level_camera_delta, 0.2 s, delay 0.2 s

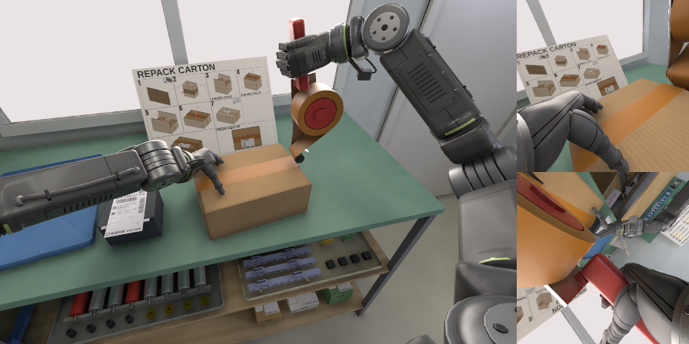R 50 176 556, -50 21 84, -78 31 -54, 18, tips -14 -5 98, 16 25 74, 5 26 67, -7 23 66, -16 25 65. L -94 407 449, 48 86 17, 14 11 -98, 81, tips 14 10 102, 18 -88 105, 4 -90 106, -10 -90 102, -24 -88 86. Base. Head -26 41. Camera 1345, 0 66 75, 100 0 0

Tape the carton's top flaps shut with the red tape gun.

R529478514497498512498t500502500i500500500m500500494r500499494l502499494 L500509500497499499500t500496501i500498500m500500500r494510503l500500500 B500500500
